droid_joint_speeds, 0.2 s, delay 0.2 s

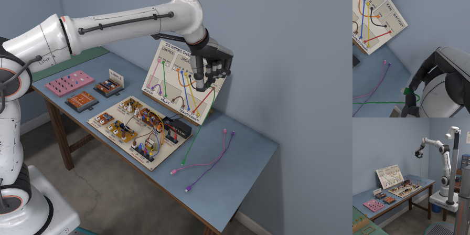R joints 22 9 76 -15 68 -53, 650 -228 1247, -3 -29 -96, 99 9 -6, 0, tips 24 52 154, 26 81 157, 9 64 89, -14 62 79, -31 59 72. Torso joints 502. Base. Camera 25 -543 1719, 62 42 -66, 63 -77 11

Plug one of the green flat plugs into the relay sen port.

[-0.18, 0.03, -0.24, -0.53, 0.07, 0.56, 1.00, 0.000, 0.000, 0.000, 0.000, 0.000, 0.000, 0.000, 0.000, 0.000, 0.000, 0.000, 0.000, 0.000, 0.000, 0.000, 0.000, 0.000, 0.000, 0.00]
